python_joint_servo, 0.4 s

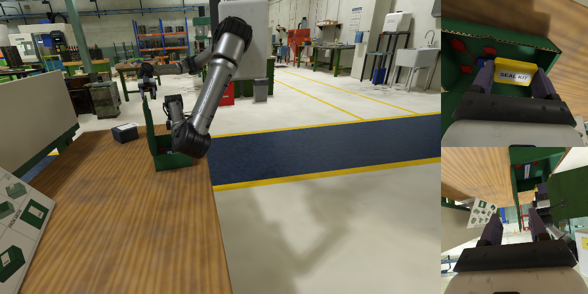R joints 53 47 -62 98 108 -71 -65, 492 -156 1064, -18 71 -68, -97 -24 1, 50. L joints 25 31 -65 124 37 -104 87, 303 96 910, 0 0 -100, -23 97 0, 69. Torso joints 471. Base. Camera 77 1099 1332, 3 -90 -43, -100 -1 -6
right.servo_j([0.930, 0.814, -1.075, 1.713, 1.885, -1.233, -1.140])
right.gripper.move(0.050)
left.servo_j([0.442, 0.534, -1.139, 2.164, 0.645, -1.812, 1.520])
left.gripper.move(0.069)
torso.move(0.471)
base.move(0.000, 0.000, 0.000)

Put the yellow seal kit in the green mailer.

left.servo_j([0.411, 0.532, -1.160, 2.061, 0.595, -1.709, 1.470])
left.gripper.move(0.059)
